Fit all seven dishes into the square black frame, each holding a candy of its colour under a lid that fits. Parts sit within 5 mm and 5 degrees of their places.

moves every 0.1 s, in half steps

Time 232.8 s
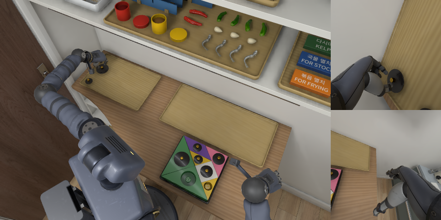C559 R578741312500600500584500554096t515488623i521606624m504606625r487607622l472604602e557721223 L392791506482595527416500446015t515474624i515432626m506456574r490460566l478461559e359726409

L497514503e506494506
L497526506501498499500
L496530507
L496524507
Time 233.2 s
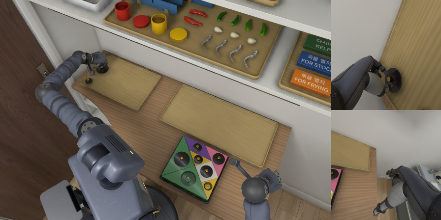C559 R578741312500600500584500554096t515488623i521606624m504606625r487607622l472604602e557720222 L391796507482595527417500445015t515474624i515432626m506456574r490460566l478461559e361726410

L499514504
L499504501
hold
hold
Lt500496500i500505500
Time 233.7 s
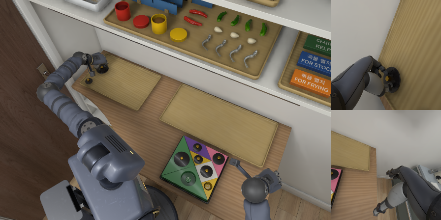C559 R578741312500600500584500554096t515488623i521606624m504606625r487607622l472604602e557720222 L391798508482595527417500445015t515474624i515432626m506456574r490460566l478461559e361727411

Li500506500
Lt500496500i500506500
Lt500496500i501507499
Li501507499
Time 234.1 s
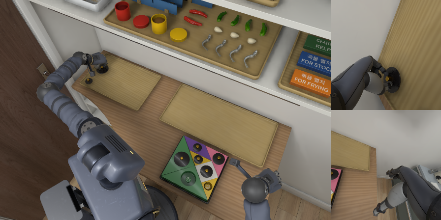C559 R578741312500600500584500554096t515488623i521606624m504606625r487607622l472604602e557720222 L391798508482595527417500445008t515470624i515438626m506456574r490460566l478461559e361726411

Lt500496500i501507500
Lt499496500
Lt499500500i500502499
Lt500496498i501506497m500500499
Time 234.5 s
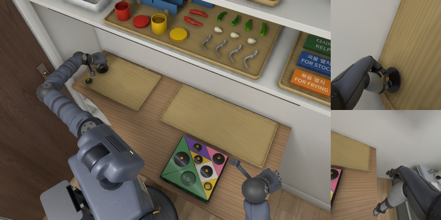C559 R578741312500600500584500554096t515488623i521606624m504606625r487607622l472604602e557720222 L391797508482595527417501445004t515468625i516441626m506456574r490460566l478461559e361726411

Lt501491497i501510496m500500497r500500497l501500498
Lt501489497i502512496
Lm500500497r500500497l501499497
Lm500500497r500500497l501500497
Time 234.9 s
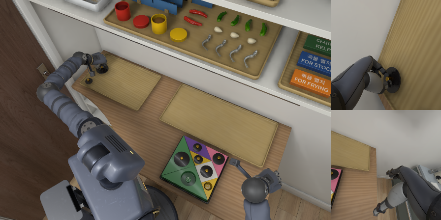C559 R578741312500600500584500554096t515488623i521606624m504606625r487607622l472604602e557720222 L391798508482595527417500445002t515466624i516442625m506456571r490460562l479460556e361727411

Lt501490497m500500497
Lm500500497r500500497l500500498
L500498500
L501478496m500500497r500500497l500500498
L507454490500502500500t501492498i501509497m500500497l500499498
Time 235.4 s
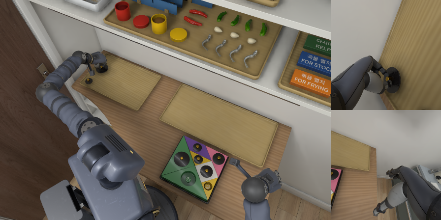C559 R578741313500600500584500554096t515488623i521606624m504606625r487607622l472604602e557720222 L391795508482595527416500445002t515467624i516442625m506456567r491460559l479461554e361726410

L518442479500508500500t501495498i501506498m500500497r499499498
L534442466500516500500t501496499i501505499
L557456447500530500500m500501500r499498500
L577474427500540500500m500500501r500499501l500500501
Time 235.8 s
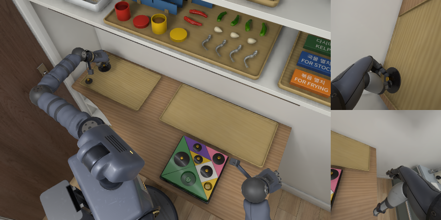C559 R578741312500600500584500554096t515488623i521606624m504606625r487607622l472604602e557720222 L401784498487594530408500460003t516468624i516442626m506456565r490459558l478460552e356724405

L587482414500544500500t501493499i501507498
L587486409499546499500t501492498i501508497m500499500r500499500l500499500
L585486407499546499500t501491498i501509497m500499498r500499499l500499499
L584488406499544499500t501490497i501510497r500499498l500499498e492506486
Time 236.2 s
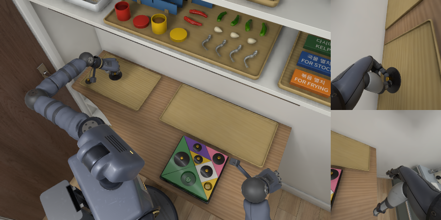C559 R578741312500600500584500554096t515488623i521606624m504606625r487607622l472604602e557720222 L420781479497594533400500492003t516467624i516442626m506455565r490458558l478459553e353723400

L583490404497544500500t501489496i502511496m500500498e497508494
L583492404497544500500e500504500
L581492403499542499500e503504503
L580494401499542499500i501510496
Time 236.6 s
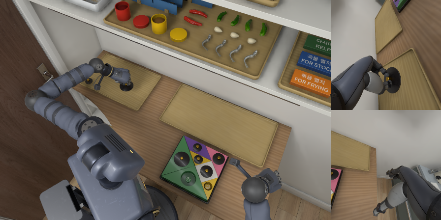C559 R578741312500600500584500554096t515488623i521606624m504606625r487607622l472604602e557719222 L438779458508594532403500524003t516467624i517443625m506455563r490457556l478458551e353724399

L577494401499540499500
L574496399500540500500t501491498i501508497r500499499
L574496399500540500500t501490497i502510497e517496528
L574498399499540499500t501489497e525502537
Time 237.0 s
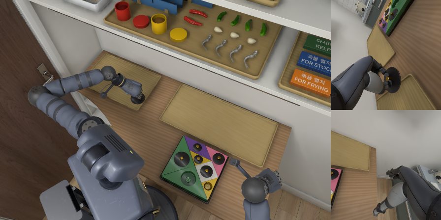C559 R578742312500600500584500554096t515488623i521606624m504606625r487607622l472604602e557720222 L454778435517594528415499552003t516467624i516442625m506455563r490457556l478458551e356723404

L571498399497538500500e532502544
L570498397499538499500i501511496
L568502396499538499500t501491497i501510496
L568502396500538500500t501492498i501509497
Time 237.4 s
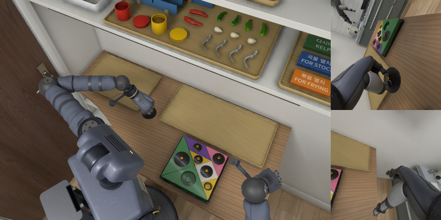C559 R578741312500600500584500554096t515488623i521606624m504606625r487607622l472604602e557720222 L470778413524595522433500574003t516467624i516442625m506455563r490457556l478458551e365722415

L568502396500536500500t501491498
L567504394499536499500t501489497i502510497
L564504394499536499500
L563504393500534500500i501511496
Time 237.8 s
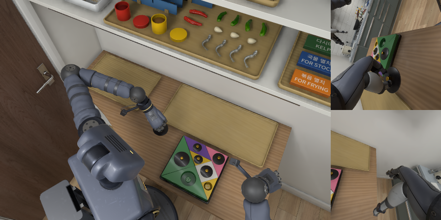C559 R578741312500600500584500554096t515488623i521606624m504606625r487607622l472604602e557720222 L485779389529595515455500590003t516467624i517442626m506455563r490457556l478458551e386720431

L563504393500534500500e645492553
L563506393499534499500e655490540
L561508391499534499500e664494521
L560508390500534500500e665500505
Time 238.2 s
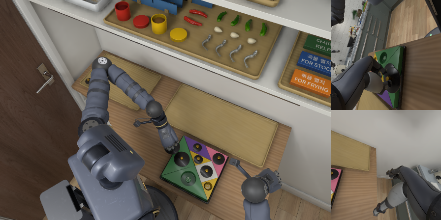C559 R578741312500600500584500554096t515488623i521606624m504606625r487607622l472604602e557720222 L498780365531595507480499598003t516467624i516442625m506455563r490457556l478458551e420718439

L560506390500534500500e663502488
L559508391499532499500e656504470
L551508398499530499500
L546508410499526499500
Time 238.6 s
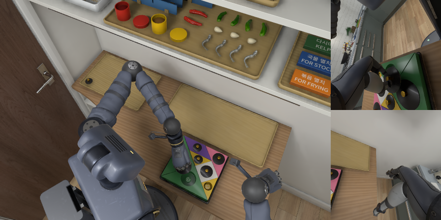C559 R578741312500600500584500554096t515488623i521606624m504606625r487607622l472604602e557720222 L511782342532595499503499600003t516467624i516442625m506455563r490457556l478458551e454719433

L536506431499520499500
L524504453499514499500
L511502477t501491497i502509497
Lt500495498i501505498
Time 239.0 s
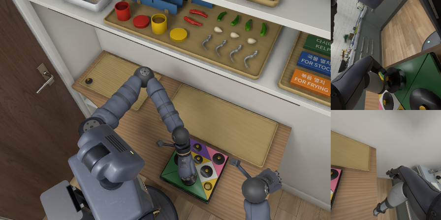C559 R578741312500600500584500554096t515488623i521606624m504606625r487607622l472604602e557720222 L515783333532595496512500599003t516467624i516442625m506455563r490457556l478458551e467722426

Lt500496499i501504499m500500501r500501502l501500501
L499498501m500500502l501501502
Lm500501503r500501503
hold
L500510500500502500500
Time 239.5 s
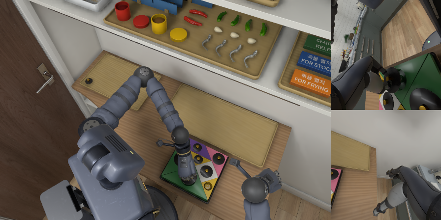C559 R578741312500600500584500554096t515488623i521606624m504606625r487607622l472604602e557720222 L515783333532595496512500599003t516467624i516441626m507456566r490458559l479459553e467722426

L500530497e507508496
L501540496e509514494
L501534499e504516496
L500522500e501516496
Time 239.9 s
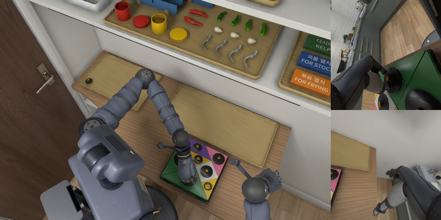C559 R578741312500600500584500554096t515488623i521606624m504606625r487607622l472604602e557720222 L516790333532595496512500599003t515467624i516442626m507456566r490458559l479459553e469725425

hold
L500502500
hold
Ll500500501
Lt500497499i500503499
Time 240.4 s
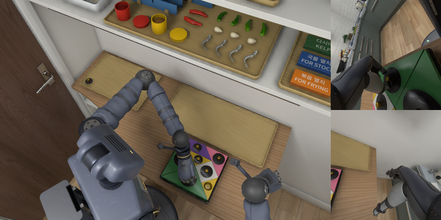C559 R578741312500600500584500554096t515488623i521606624m504606625r487607622l472604602e557720222 L515791333532595496512500599003t516467624i516442626m507456566r490458559l479459553e468726425

Lt500499500i500499500l500500499
Lt500502500i500498500l500500499
Lt500503500i500497500
Lt500504500i500496500
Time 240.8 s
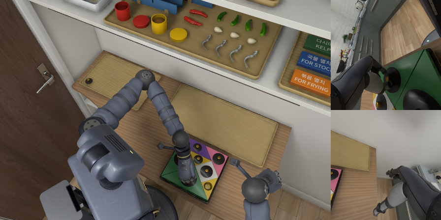C559 R578741312500600500584500554096t515488623i521606624m504606625r487607622l472604602e557720222 L515791333532595496512500599006t515469624i516440626m507456566r490458559l478459553e468726425

Lt500506500i499491500m500500502r500501502l500500502
Lt500504500i499490500m500501503r500500502l501501504
Li499491500m500502504r500500503
Li500498500m500501504r500500503l501501504
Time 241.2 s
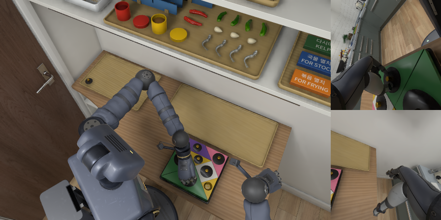C559 R578741312500600500584500554096t515488623i521606624m504606625r487607622l472604602e557720222 L515791333532595496512500599015t515474624i515430625m507457569r490458561l479460556e468726425

Li500502500m500500502
Lm500500502r500500502l500500502
Lm500500502r500500502
Lr500501501l500500501
Lm500499501r500501501
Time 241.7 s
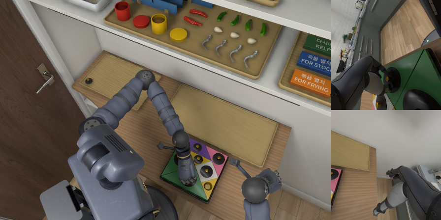C559 R578741312500600500584500554096t515488623i521606624m504606625r487607622l472604602e557720222 L515791333532595496512500599014t515474624i515432625m507458573r490459565l479461559e468726425

L496488504m500499501
L491464511500498500500r500501501
L477458537500490500500
L460474573500478500500
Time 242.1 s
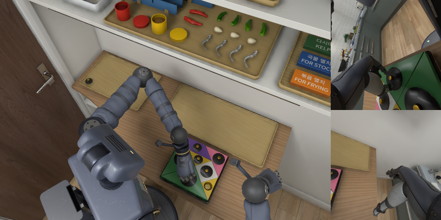C559 R578741312500600500584500554096t515488623i521606624m504606625r487607622l472604602e557720222 L513785336532595497509500600015t515474624i515432625m507457574r490460566l479461559e464722429

L449490602500470500500e377480555
L443494613500468500500
L440494613501468501500
L439494611501466501500
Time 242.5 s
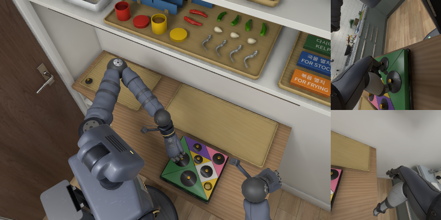C559 R578741313500600500584500554096t515488623i521606624m504606625r487607622l472604602e557720222 L501783360532594505486500599015t515474624i515432625m507457574r490460566l479461559e433720439

L437496610501466501500
L437496610501464501500
L436496611500464500500
L434496610500464500500
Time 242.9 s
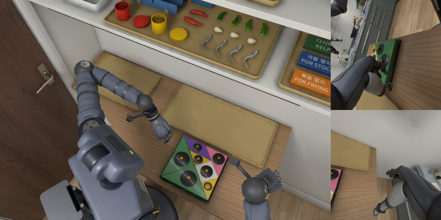C559 R578741312500600500584500554096t515488623i521606624m504606625r487607622l472604602e557720222 L487782385530594513460500592015t515474624i515432625m507457574r490460566l479461559e396721435

L433498609501462501500
L432498607501460501500
L430500609501460501500
L427500606501460501500
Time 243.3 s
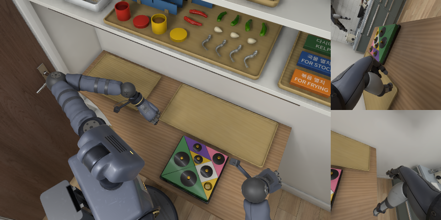C559 R578741312500600500584500554096t515488623i521606624m504606625r487607622l472604602e557720222 L472782408525594521435500576015t515474624i515432625m507457574r490460566l479461559e369721419

L426500604500458500500e428510425
L423500601500456500500e441518429
L423502599500456500500e452510438
L419504597500456503500e459504445
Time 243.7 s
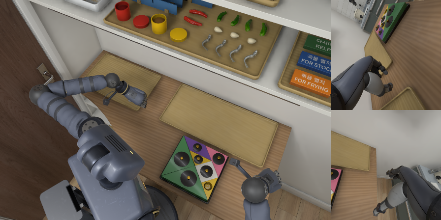C559 R578741312500600500584500554096t515488623i521606624m504606625r487607622l472604602e557720222 L455782431517595527414501551015t515474624i515432625m507457574r490460566l479461559e356723404

L417504596501454501500e468500450
L415504593501452501500e472500455
L410504589501450501500e480498463
Re499496499 L408506586500448500500e483500466
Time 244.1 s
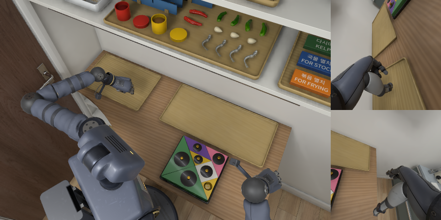C559 R578741312500600500584500554096t515488623i521606624m504606625r487607622l472604602e557721223 L435783451506595532402500518015t515474624i515432625m507457574r490460566l479461559e350723394

L405508583500446500500e487494473
L401510579501446501500e490490479
L396512572501444501500
L395512567501442501500
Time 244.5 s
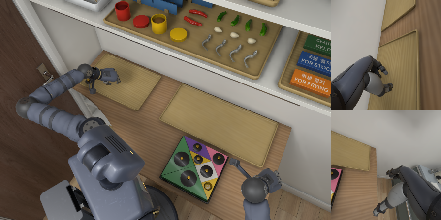C559 R578741312500600500584500554096t515488623i521606624m504606625r487607622l472604602e557720222 L413785469493595531403500477015t515474624i515432625m507457574r490460566l479461559e347722389

L391516560501440501500
L389518553501440501500e494488489
L394518543501444501500e496496493
L405516532501450501500
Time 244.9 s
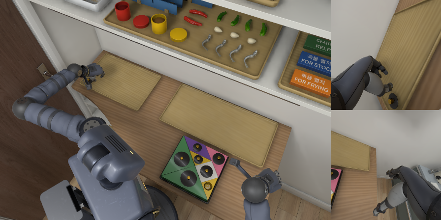C559 R578741312500600500584500554096t515488623i521606624m504606625r487607622l472604602e557720222 L389789480480595525422500437015t515474624i515432625m507457574r490460566l479461559e346719386

L424514522501460501500
L446512514500470500500
L469508508500482500500
L486502503501492501500
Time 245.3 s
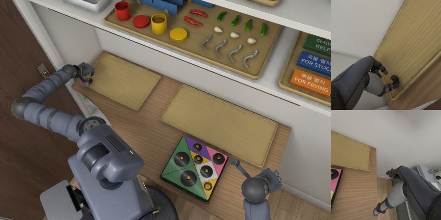C559 R578741312500600500584500554096t515488623i521606624m504606625r487607622l472604602e557720222 L376791483475595519439500421015t515474624i515432625m507457574r490460566l479461559e346718386

L497500500
hold
hold
hold
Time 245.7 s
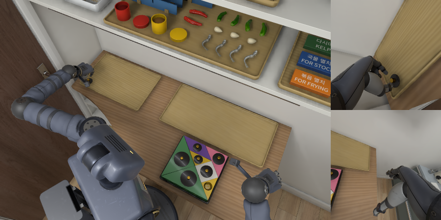C559 R578741312500600500584500554096t515488623i521606624m504606625r487607622l472604602e557720222 L375791483474594520440500420015t515474624i515432625m507457574r490460566l479461559e346718386

L496514501
L490528504499500499500
L491530506
L494524506
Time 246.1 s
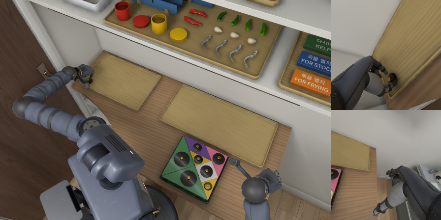C559 R578741312500600500584500554096t515488623i521606624m504606625r487607622l472604602e557720222 L374796484474595519440500420015t515474624i515432625m507457574r490460566l479461559e347719388

L497514503
hold
hold
hold
Lt500495500i500505500
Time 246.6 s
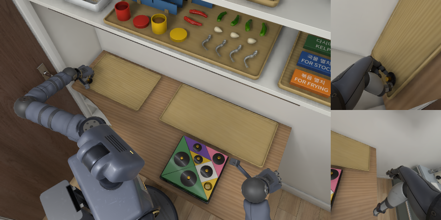C559 R578741312500600500584500554096t515488623i521606624m504606625r487607622l472604602e557720222 L373798484474595519440500420015t515474624i515432625m507457574r490460566l479461559e347720388

hold
Li500505500
Lt500496500i500506500
Lt499496500i500505500
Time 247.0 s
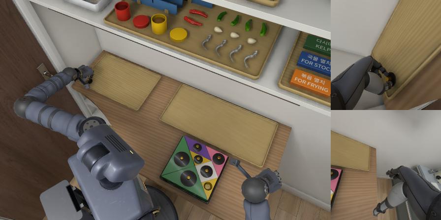C559 R578741312500600500584500554096t515488623i521606624m504606625r487607622l472604602e557720222 L373798484474595519440500420007t515469624i515438626m507457574r490460566l479461559e347720388

Lt500496500i501506500
Lt500501500i501506500
Lt500499500i500504500
Lt500494498i500505498
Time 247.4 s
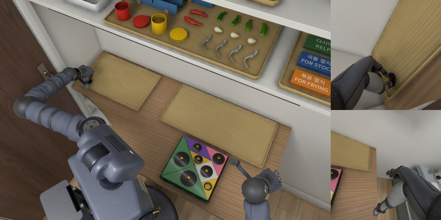C559 R578741312500600500584500554096t515488623i521606624m504606625r487607622l472604602e557720222 L373798484475595519440500420004t515469625i516442626m507457574r490460566l479461559e347719388

Lt501488497i501508497m500500497r500500497l500500498
Lt501485496i502510496l501500497
Lt502487496i502511496m500500497r500500497
Lt501487496i502512496m500500497r500500497l501499497
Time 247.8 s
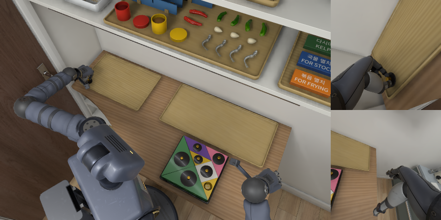C559 R578741312500600500584500554096t515488623i521606624m504606625r487607622l472604602e557720222 L373798484474595519440500420002t515466624i516442626m507457571r491460563l479461557e347719388

Lm500500497r500500497
Lm500500497r500500497l500500498
Lm500500497r500500497l500500498
hold
L501488499m500500497r499499498l500499498
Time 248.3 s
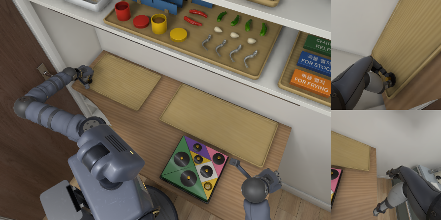C559 R578741312500600500584500554096t515488623i521606624m504606625r487607622l472604602e557720222 L373797484474595519440500420002t515466624i516442626m507457566r491460559l479460553e347719388

L504464496
L516446493500508500500t502490497i502511496m500500497r500499498l500499498e494488483
L533440490500518500500t501493499i501507498m500499498r500499499e494492483
L559450483500534500500t501494499i501506498m500499500r500498500l500499500e497502491
